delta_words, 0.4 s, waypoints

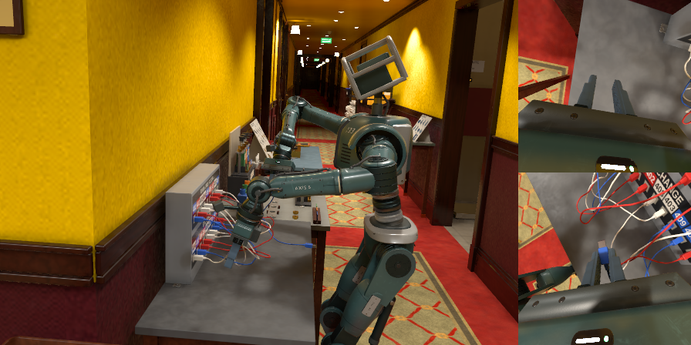R 64 418 1703, -23 82 -53, -92 -1 39, 15. L -57 485 1196, -33 94 3, 9 0 100, 29. Base. Camera 645, 1 20 98, 100 -4 0

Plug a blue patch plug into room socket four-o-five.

R left 50 up 10 near 40 cw 29 close 15 L down 1 near 1 close 1
